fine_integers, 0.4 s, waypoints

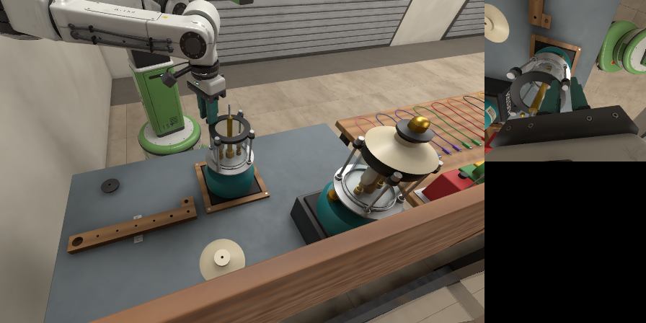R 643 -42 257, -1 0 -100, -98 -17 1, 23. Base. Camera 1107 -257 637, -54 39 -75, 55 83 4
64266,-4211,25679,24067,-20173,-109,2275,0,0,0

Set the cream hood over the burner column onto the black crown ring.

64655,-4467,28958,24065,-20174,-109,2274,1,-8,2
